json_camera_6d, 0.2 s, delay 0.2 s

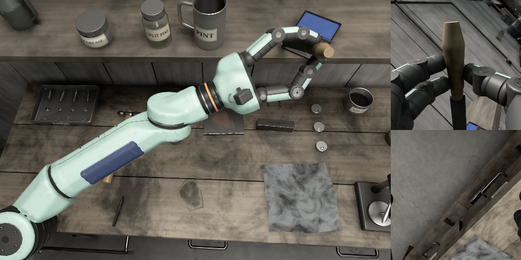R 50 436 593, 5 43 90, -53 -75 39, 152, tips 0 -92 177, 15 90 178, -15 90 178. L 202 -138 498, 90 -40 -15, 43 85 30, 15, tips 0 19 177, 15 -20 178, -15 -17 178. Camera 1022, -5 -43 -90
{"right": {"position": [0.050, 0.436, 0.593], "rotation": [-0.845, 0.500, -0.189, -0.532, -0.752, 0.390], "gripper": 0.152, "thumb": [0.000, -0.092, 0.177], "index": [0.015, 0.090, 0.178], "middle": [-0.015, 0.090, 0.178]}, "left": {"position": [0.202, -0.138, 0.498], "rotation": [-0.007, 0.337, -0.942, 0.429, 0.851, 0.301], "gripper": 0.015, "thumb": [0.000, 0.019, 0.177], "index": [0.015, -0.020, 0.178], "middle": [-0.015, -0.017, 0.178]}}

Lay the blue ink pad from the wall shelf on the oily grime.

{"right": {"position": [0.050, 0.436, 0.593], "rotation": [-0.845, 0.500, -0.189, -0.532, -0.752, 0.390], "gripper": 0.152, "thumb": [0.000, -0.092, 0.177], "index": [0.015, 0.090, 0.178], "middle": [-0.015, 0.090, 0.178]}, "left": {"position": [0.165, -0.140, 0.498], "rotation": [-0.013, 0.324, -0.946, 0.393, 0.871, 0.294], "gripper": 0.000, "thumb": [0.000, -0.010, 0.163], "index": [0.015, 0.007, 0.166], "middle": [-0.015, 0.006, 0.167]}}
